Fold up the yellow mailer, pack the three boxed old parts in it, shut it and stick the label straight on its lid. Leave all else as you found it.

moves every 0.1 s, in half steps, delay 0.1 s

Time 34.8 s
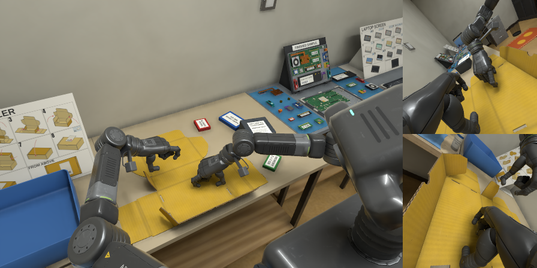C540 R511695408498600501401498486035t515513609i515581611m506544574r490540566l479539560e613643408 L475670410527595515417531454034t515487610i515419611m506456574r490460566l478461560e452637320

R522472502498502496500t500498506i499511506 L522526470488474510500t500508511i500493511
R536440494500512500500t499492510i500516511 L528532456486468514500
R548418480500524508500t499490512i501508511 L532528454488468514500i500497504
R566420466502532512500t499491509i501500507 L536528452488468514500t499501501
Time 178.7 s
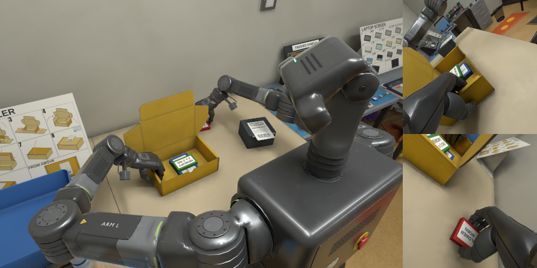C540 R504691495494599516407500463053t516514624i521582625m504582625r487581622l473579609e582632446 L463688408508600504411509456004t516462623i522442625m504443625r488445621l473445609e434629323

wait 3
R506480494
R512460488
R532446474500498502500
R550442456500496502500e600478522
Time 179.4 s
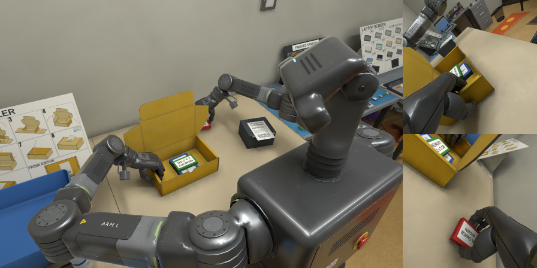C540 R505688494494598516407500463053t516514624i521581625m504582625r487581622l473578609e585631447 L463688408508600504411509456004t516462623i522442625m504443625r488445621l473445609e434629323

R560442446500496500500
R558442442498496500500
R554442440498496500500
R550440440498494500500
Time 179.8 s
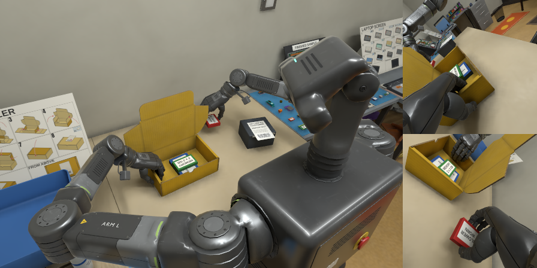C540 R516677485493598516408500460053t516514624i521581625m504582625r487581622l473578609e606626450 L463688408508600504411509456004t516462623i522442625m504443625r488445621l473445609e434629322

R546438438500494500500t499514498i500490499
R542438434500494500500
R536436430
R528438428498496500500e540470494
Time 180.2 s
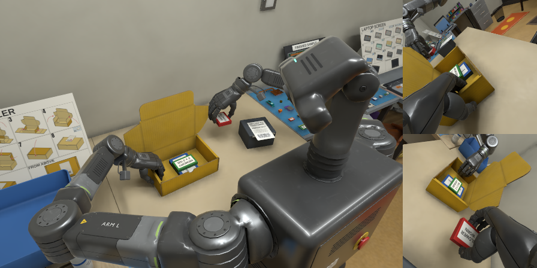C540 R525665472492598517410500457053t515514624i521581625m504582625r487581622l473578609e621622449 L463688408508600504411509456004t516462623i522442625m504443625r488445621l473445609e434629323

R516442424498494500500
R502446420498494500500
R482456418498494500500
R462470422
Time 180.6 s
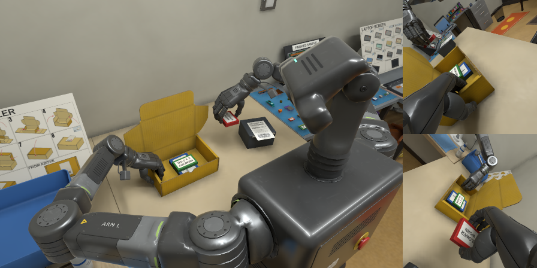C540 R529653457491598516411500453053t515513624i521581625m504581625r487581622l473578609e627617448 L463688408508600504411509456004t516462623i522443625m504443625r488445621l473445609e434629323

R444490428500496500500
R432506436500494500500e434496514
R426522444500494500500
R424530454500494500500
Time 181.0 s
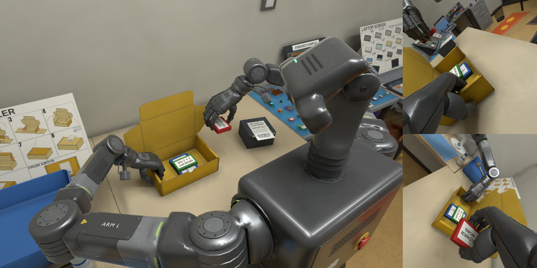C540 R516651440491598515413500450053t515513624i521581625m504581625r487581622l473578609e614616451 L463688408508600504411509456004t516462623i522442625m504443625r488445621l473445609e434629323

R424540460
R426546466500496500500
R428550470500494502500
R432554474500494502500
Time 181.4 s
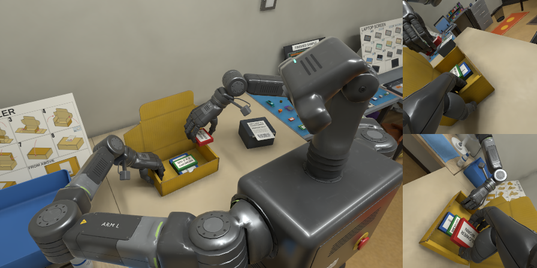C540 R502658434492599515415501448053t515513624i521581625m504581625r487581622l473578609e602619451 L463688408508600504411509456004t516462623i522442625m504443625r488445621l473445609e434629323

R446560480e446526490
R464564486
R484564492
R496560498
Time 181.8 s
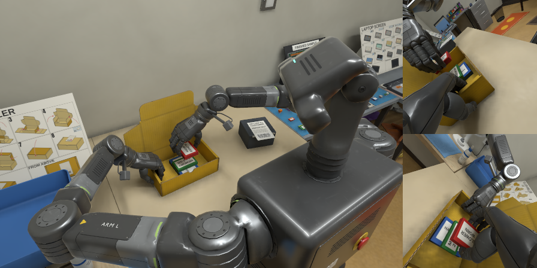C540 R490673429491599514416500445053t515513624i521581625m504581625r487581622l473578609e590627449 L463688408508600504411509456004t516462623i522442625m504443625r488445621l473445609e434629323

R502548500
R502532500500498500500
R502516500
hold
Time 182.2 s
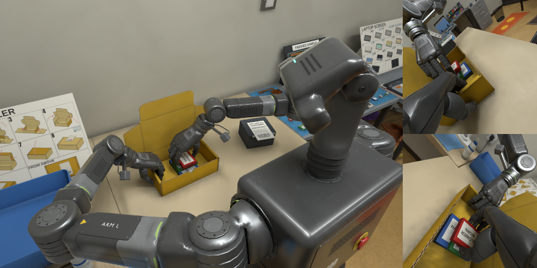C540 R490682429491599514416500445053t515513624i521581625m504581625r487581622l473578609e589630448 L463688408508600504411509456004t516462623i522442625m504443625r488445621l473445609e434629323

hold
hold
L502500500
R502500498e500492496 Le504496504
Re500486492 L502502498e508488504
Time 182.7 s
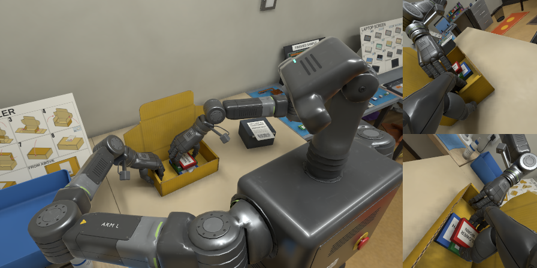C540 R490682429491599514417500445053t515513624i521581625m504581625r487581622l473578609e589631448 L463688408508600504411509456004t516462623i522442625m504443625r488445621l473445609e434629323

Re500482488 Le512484506
Re500482486 Le514482506
Re500480484 L502500498e514480508
R502498500e500480486 Le514480508
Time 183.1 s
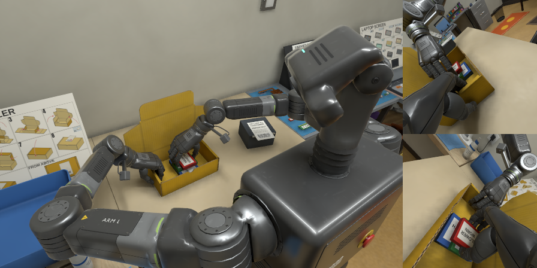C540 R490683429491599514417500445053t515513624i521581625m504581625r487581622l473578609e589627446 L463688408508600504411509456004t516462623i522442625m504443625r488445621l473445609e436625323

Re500482488 Le512484506
R502496500e500486492 L502498500e510488506
Re500492494 Le506492504
hold
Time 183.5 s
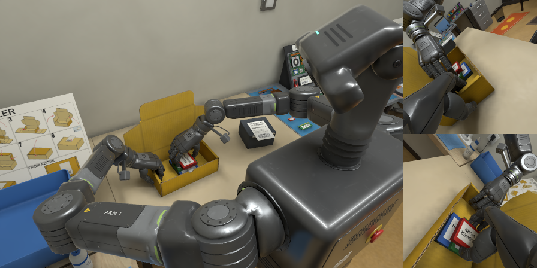C540 R490682429491599514417500445053t515513624i521581625m504581625r487581622l473578609e589623443 L463688408508600504411509456004t516462623i522443625m504443625r488445621l473445609e438621325

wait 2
Rt500508499i500495500m500498500
Rt500501500i500499500m500499500r500499500
Rt500499500i500501500m500501500r500501500l500501500
Rt500499500i500502500m500502500r500502500l500502500
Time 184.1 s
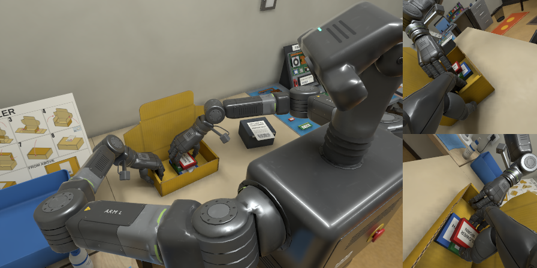C540 R490682429491599514417500445055t515512624i521581625m504582625r487581622l473578609e589623443 L463688408508600504411509456004t516462623i522443625m504443625r488445621l473445609e438621325

Rt500499500i500502500m500503500r500503500l500503500
Rt500498500i500503500m500503500r500503500l500504500
Rt500492500i500507500m500507500r500507500l500511499
Rt500493500i500506500m500505500l500511499
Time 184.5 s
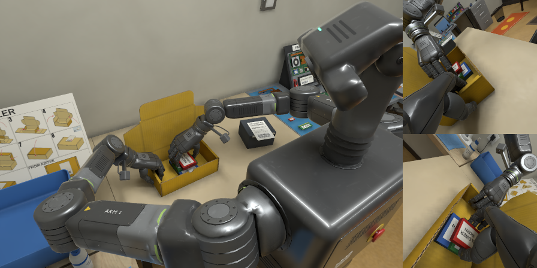C540 R490682429491599514417500445060t515510624i521584625m504585625r487584622l472581609e589623443 L463688408508600504411509456004t516462623i522443625m504443625r488445621l473445609e438621325

Rt500495500
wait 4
Lt500481492i498517493
R502496498
R502490498
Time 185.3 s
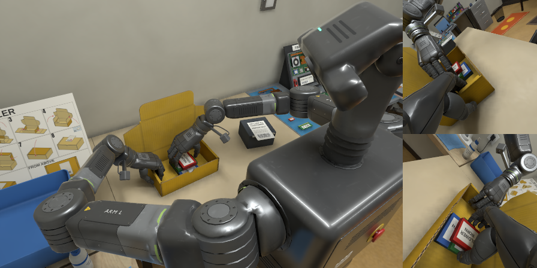C540 R490682429491599514417500445071t515504624i521589625m504589625r487589622l472592608e589623443 L463688407508600504411509456004t516462623i522443625m504443625r488445621l473445609e438621325

R502470500
R502442500
R502426500498506504500t500505500i500494500m500495500r500496500l500495501
R504432500494516508500t500511500i500489500m500489500r500490500l500490501
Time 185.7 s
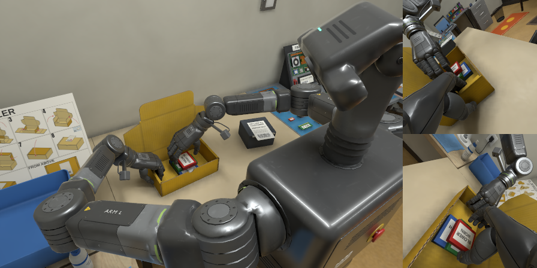C540 R490675429490599514417500445071t515504624i521589625m504589625r487589622l472591608e590619444 L463688407508600504411509456004t516462623i521442625m504443625r488445621l473445609e438621325

R504446502490526512500t500504500i500498500m500499500r500494500l500495500
R504452502488532514500i500499500m500499500r500500499l500500499e532486508
R504454502486532516500t500503500i500497500m500497500r500498500l500498500e536488508
R504456502486532516500t500504500i500495500m500495500r500496500
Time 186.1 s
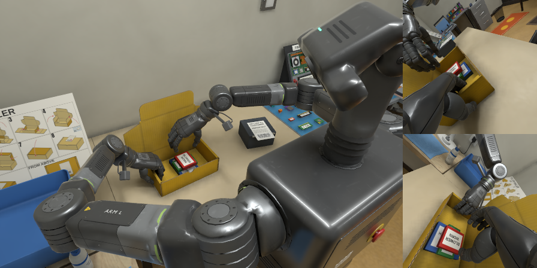C540 R490665429485598510409491459060t515510624i521584625m504585625r487583622l472585609e595617446 L463688407508600504411509456004t516462623i521443625m504443625r488445621l473445609e438621325

R504458502486534516500i500495500m500495500
R504456500486534516500t500502500i500499500m500499500
R504456502488534516500t500508500i500496500m500498500
R504456502488534516500t500501500i500499500m500499500
